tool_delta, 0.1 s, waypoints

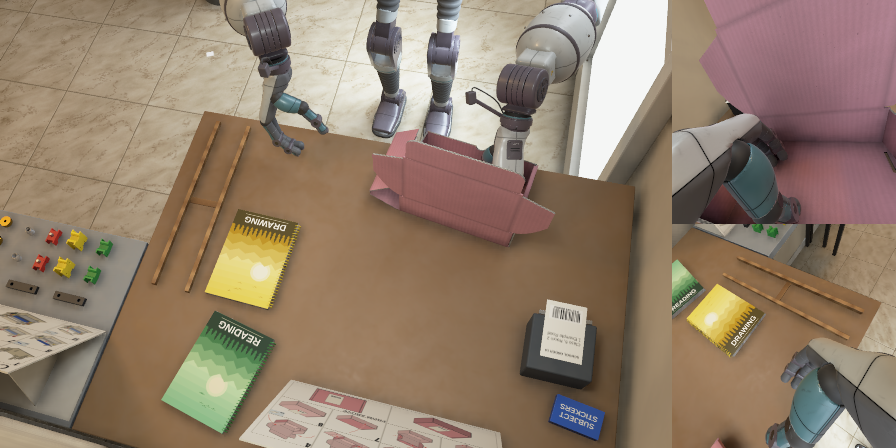R -166 1191 794, 66 63 -41, -71 70 -7, 70, tips 21 12 153, 30 103 155, 5 103 155. L 225 1262 671, -26 96 -8, -12 5 99, 60, tips 21 -17 153, 30 -99 154, 6 -98 154. Base. Camera 2087, -8 90 43, 100 8 0

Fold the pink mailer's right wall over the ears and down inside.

R500501502499501499501t500500500i500500500m500500500 L498503518500500500494t500495500i500504500m500502500 B500500500
